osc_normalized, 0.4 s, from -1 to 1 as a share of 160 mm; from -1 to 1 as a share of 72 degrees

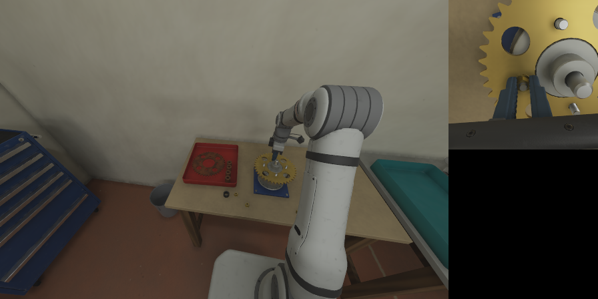R 604 2 142, 0 -1 -100, -99 15 0, 14. Base. Head 10 42. Camera 6 165 703, 73 13 -67, 18 -98 0

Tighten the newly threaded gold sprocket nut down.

[0.001, 0.004, -0.002, 0.000, 0.000, 0.000, 0.49, 0.000, 0.000, 0.000, 0.000, 0.000]
